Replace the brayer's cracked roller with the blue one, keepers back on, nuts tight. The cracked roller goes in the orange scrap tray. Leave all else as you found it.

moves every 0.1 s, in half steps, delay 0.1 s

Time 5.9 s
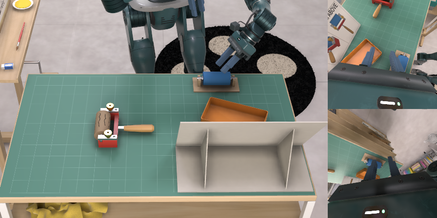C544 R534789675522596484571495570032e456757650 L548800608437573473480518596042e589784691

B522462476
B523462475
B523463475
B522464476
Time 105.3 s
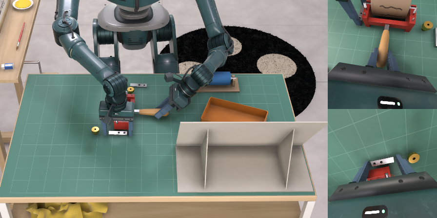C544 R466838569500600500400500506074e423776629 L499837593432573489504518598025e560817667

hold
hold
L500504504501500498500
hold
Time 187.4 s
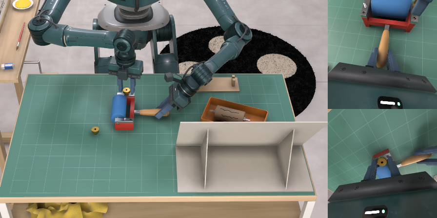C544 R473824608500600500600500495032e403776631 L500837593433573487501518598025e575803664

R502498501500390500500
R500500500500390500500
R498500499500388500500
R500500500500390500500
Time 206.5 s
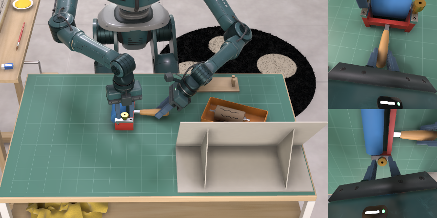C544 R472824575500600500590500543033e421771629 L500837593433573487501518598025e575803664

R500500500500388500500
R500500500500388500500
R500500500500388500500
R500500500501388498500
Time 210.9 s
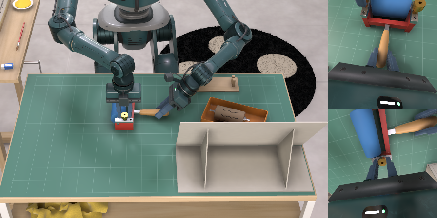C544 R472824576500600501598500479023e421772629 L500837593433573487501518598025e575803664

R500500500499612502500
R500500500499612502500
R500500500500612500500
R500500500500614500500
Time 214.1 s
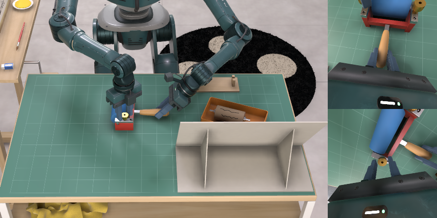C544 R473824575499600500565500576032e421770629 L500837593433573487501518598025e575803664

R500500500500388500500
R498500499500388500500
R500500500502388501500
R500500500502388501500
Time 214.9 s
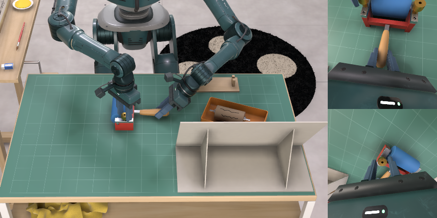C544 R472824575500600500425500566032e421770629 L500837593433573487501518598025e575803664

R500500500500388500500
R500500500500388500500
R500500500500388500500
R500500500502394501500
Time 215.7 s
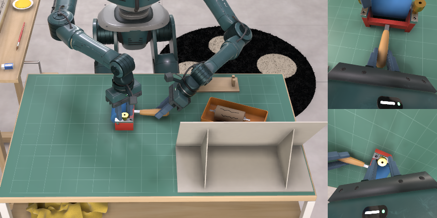C544 R472824575500600500418500442032e420769629 L500837593433573487501518598025e575803664

R502500501500500500468
hold
hold
R500500500
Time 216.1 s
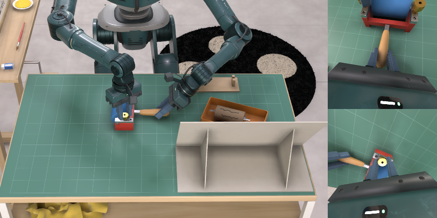C544 R472824575500600500418500442024e420769629 L500837593433573487501518598025e575803664

R500500500500508500500
R500500500500546500500
R500500500500588500500
R500500500500608500500
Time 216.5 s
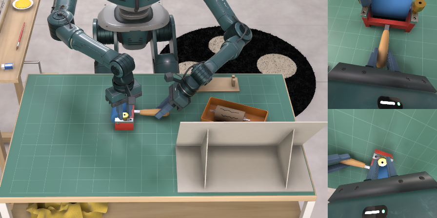C544 R472824575500600500407500462023e420769629 L500837593433573487501518598025e575803664

R500500500498612499500
R500500500498614499500
R500500500500612500500
R500500500500612500500
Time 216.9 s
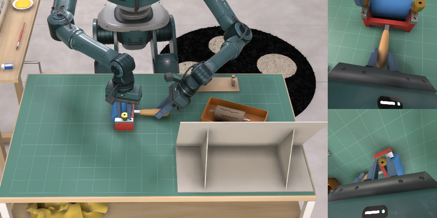C544 R472824575500600499410500543022e420769629 L500837593433573487501518598025e575803664

R500500500500612500500e504510500
R500500500500612500500
R500500500498614499500
R500500500498614499500
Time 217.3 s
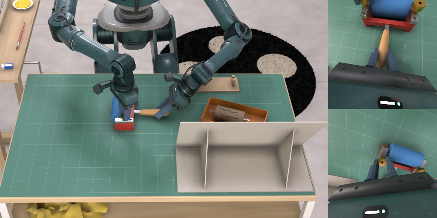C544 R472824575500600500470500595022e421771629 L500837593433573487501518598025e575803664

R500500500500612500500
R500500500500612500500
R500500500499612502500
R500500500499612502500
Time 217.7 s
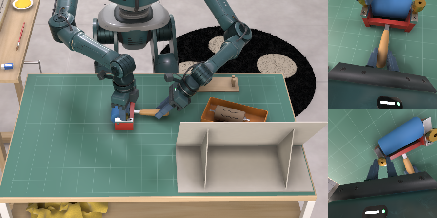C544 R472824575500600501550500586022e421771629 L500837593433573487501518598025e575803664

R500500500497614501500
R500500500497614501500
R500500500499612502500
R500500500500612500500
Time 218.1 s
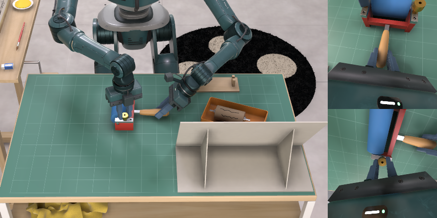C544 R472824575500600500598500521022e421772629 L500837593433573487501518598025e575803665

R500500500500612500500
R500500500500614500500
R500500500500612500500
R500500500499612502500
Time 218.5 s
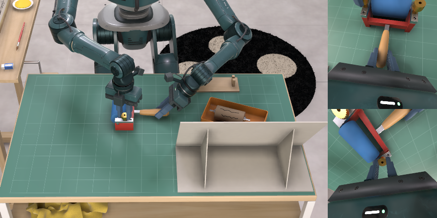C544 R472824575501600501581500442022e421773629 L500837593433573487501518598025e575803664

R500500500499614502500
R500502500500614500500
R500502500500612500500
R500502500500612500500
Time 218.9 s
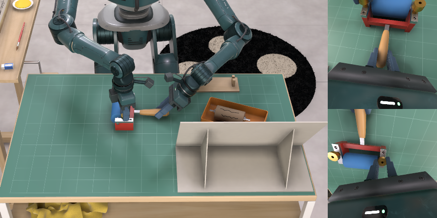C544 R472824575501600501511500401022e421774629 L500837593433573487501518598025e575803664

R500502500500606500500
R500500500500566500500
R500500500499524502500
hold
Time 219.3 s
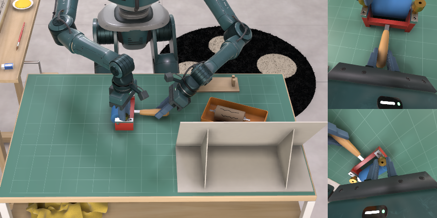C544 R472824575501600500453501412022e421774629 L500837593433573487501518598025e575803665

hold
R500500500500500500511
hold
hold
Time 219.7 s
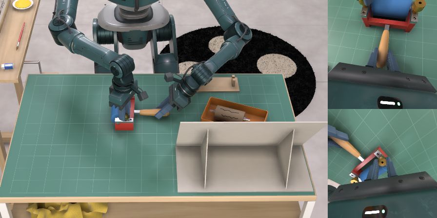C544 R472824575501600500453501412029e421774629 L500837593433573487501518598025e575803664

hold
R500500500500492500500
R500500500500454500500
R500500500500414500500
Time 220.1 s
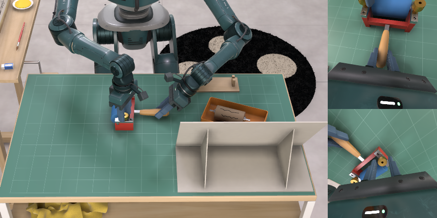C544 R472824575501600500458501409033e421774629 L500837593433573487501518598025e575803664

R500500500500392500500
R500500500500388500500
R500500500500388500500
R500500500500388500500
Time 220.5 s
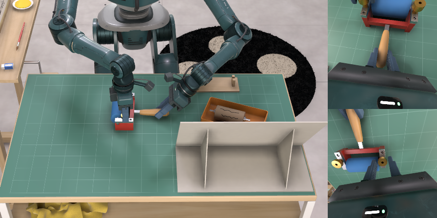C544 R472824576500600501525500403033e421773629 L500837593433573487501518598025e575803664

R500500500500388500500
R500498500500388500500
R500500500500386500500
R500500500502386501500
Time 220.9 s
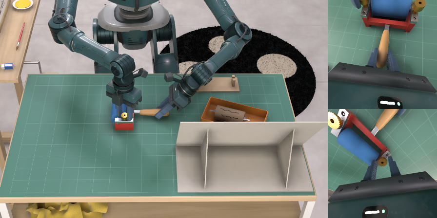C544 R473824576500600500592500462033e421772629 L500837593433573487501518598025e575803664

R500500500502388501500
R500500500500388500500
R500500500501388498500
R500500500501388498500
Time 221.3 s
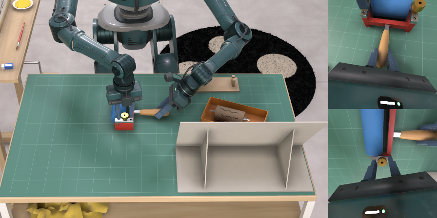C544 R473824576499600500594501533033e421771629 L500837593433573487501518598025e575803664

R501500498500388500500
R498500499500388500500
R500498500500386500500
R500500500500388500500
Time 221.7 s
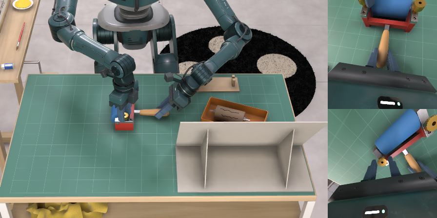C544 R472824575500600500539500592033e421770629 L500837593433573487501518598025e575803664

R500500500502388501500
R500500500502388501500
R500500500500388500500
R500500500500388500500
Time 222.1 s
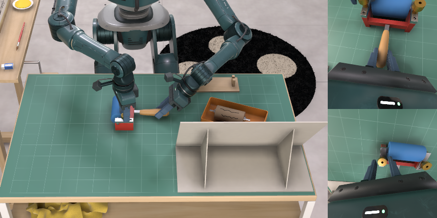C544 R472824575500600500450500586033e420770629 L500837593433573487501518598025e575803664

R500500500500386500500
R502500501502386501500
R500500500502388501500
R501500498500388500500
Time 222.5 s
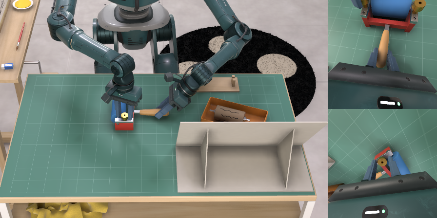C544 R472824576500600500402500520033e420769629 L500837593433573487501518598025e575803664

R500500500500388500500
R500500500500396500500
R500500500502434501500
R500500500500476500500
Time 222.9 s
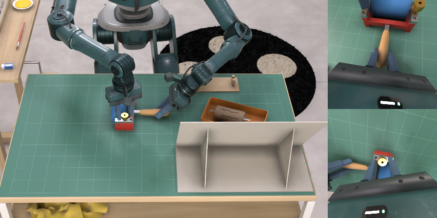C544 R472824575501600499415500447033e420769629 L500837593433573487501518598025e575803664

R502500501500496500500
hold
hold
R500500500500500500468
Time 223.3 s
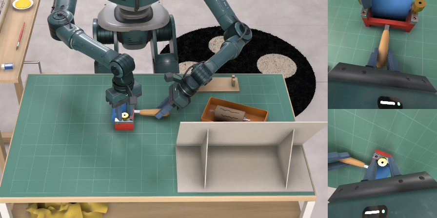C544 R473824575500600500418500443033e420769629 L500837593433573487501518598025e575803664

hold
hold
hold
R500500500500508500500
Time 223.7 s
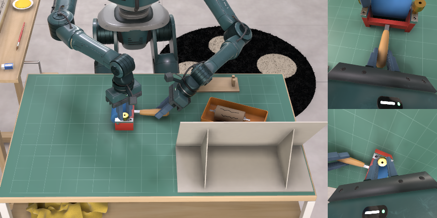C544 R472824575500600500418500443023e420769629 L500837593433573487501518598025e575803664

R500500500500546500500
R500500500500588500500
R500500500500608500500
R500500500498612499500
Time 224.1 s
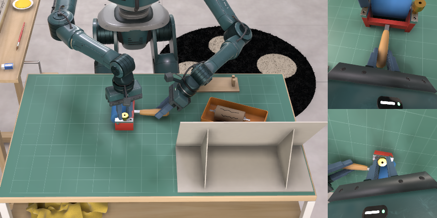C544 R472824575500600500401500483023e421769629 L500837593433573487501518598025e575803664

R500500500498612499500
R500500500500612500500e502510501
R500500500500612500500
R500500500498614499500
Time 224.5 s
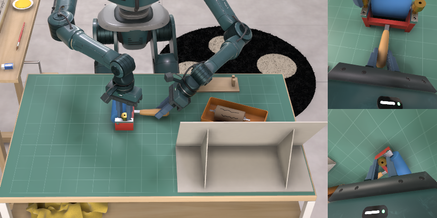C544 R472824575500600500420500560023e421770629 L500837593433573487501518598025e575803664

R500500500498614499500
R500500500500612500500
R500500500498612499500
R500500500498612499500
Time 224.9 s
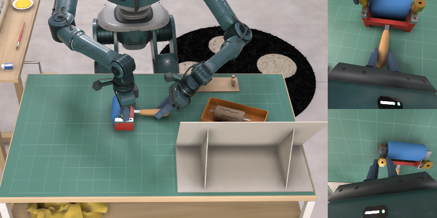C544 R472824575500600500491500600023e421771629 L500837593433573487501518598025e575803664

R500500500500612500500
R500500500499612502500
R500500500499612502500
R500500500497614501500
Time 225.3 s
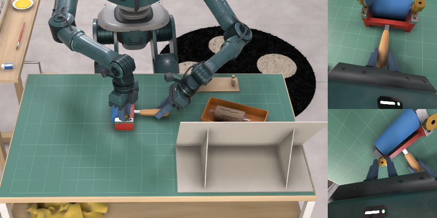C544 R472824575500600501559500580023e421771629 L500837592433573487501518598025e575803664

R500500500497614501500
R500500500499612502500
R500500500500612500500
R500500500499612502500
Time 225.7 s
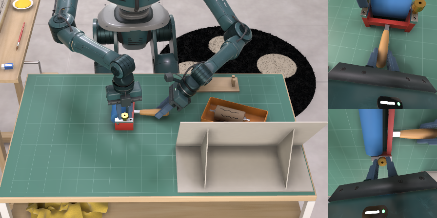C544 R472824575500600501600500500023e421772629 L500837592433573487501518598025e575803664

R500500500499612502500
R500500500499612502500
R500500500500614500500
R500500500500614500500
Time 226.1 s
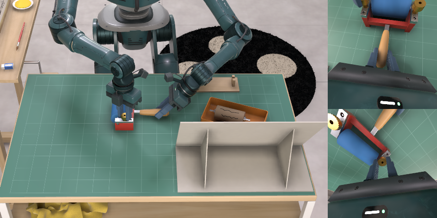C544 R472824575500600501567500426023e421773629 L500837592433573487501518598025e575803664

R500500500500612500500
R500500500500612500500
R500500500499612502500
R500500500499606502500
